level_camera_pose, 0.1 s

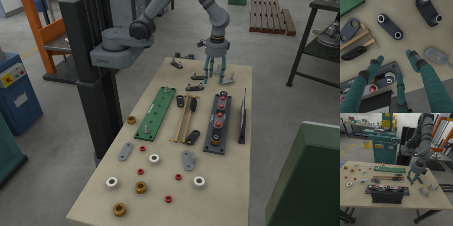R 208 643 1086, -1 100 0, -5 0 100, 68. Base. Camera 1581, 0 62 78, 100 1 0
R552661522499600500495500600068 B500500500

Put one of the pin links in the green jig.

R563661533499600500478500597068
